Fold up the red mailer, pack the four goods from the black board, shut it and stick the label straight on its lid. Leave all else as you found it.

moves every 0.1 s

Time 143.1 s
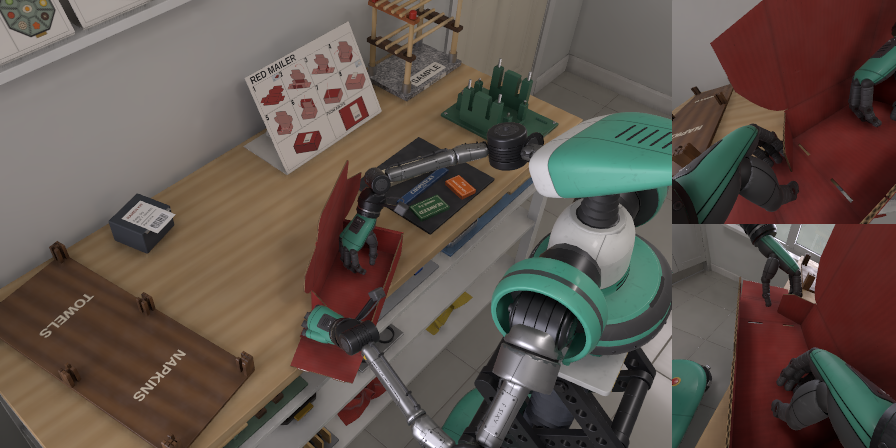C546 R524824536525596490424513436020t515530624i521564625m504565626r488565622l473567610e608763579 L504822491511591541585512449036t515478624i521426625m504428625r487428622l473426609e565790388

Rr499509502 L523502529502489501500i501503500
L516503534503487503500i501503500
L508502536503486505500
L501503536502486505500
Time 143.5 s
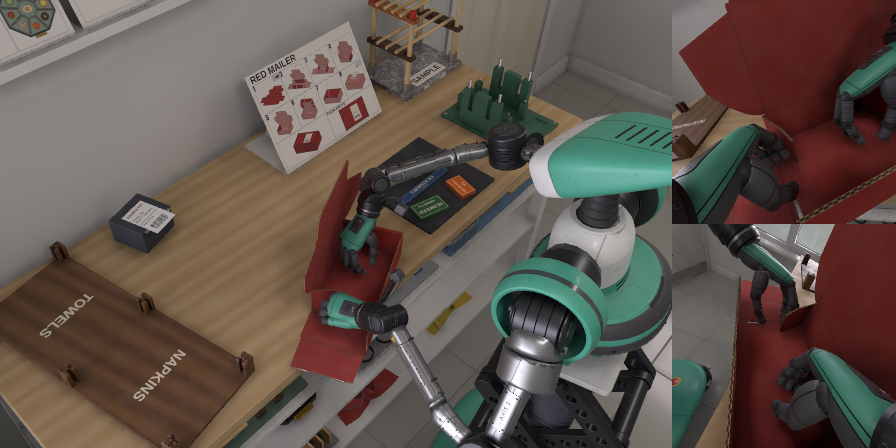C546 R524824537525596490424513436020t515530624i521564625m504565625r488565622l473567610e608763579 L511823503500589546593517467034t515478624i521430625m504428625r487428622l473426609e574803400

Rm499506503 L495502533502487504500i500499500
L491503527501488503500
L492502518500491502500i500498500
Rm500505503 L495502510i500498500
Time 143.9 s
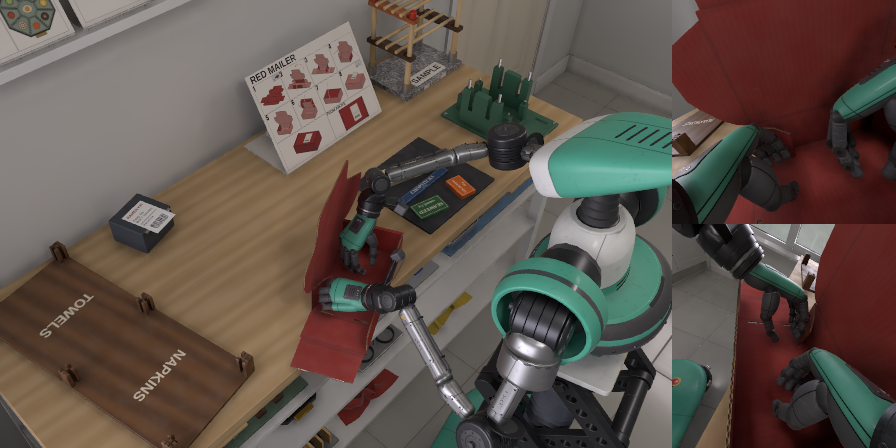C546 R524824536525596490424513436021t515530624i521564625m504566625r488565622l473567610e608763579 L508823514488588546596522483034t515478624i521430625m504429625r487428622l473426609e578811416

L501503493499503499500
Rr498508502 L509503474498510495500
L508502463498512493500t499501501
Rm499504503 L500500463498511493500
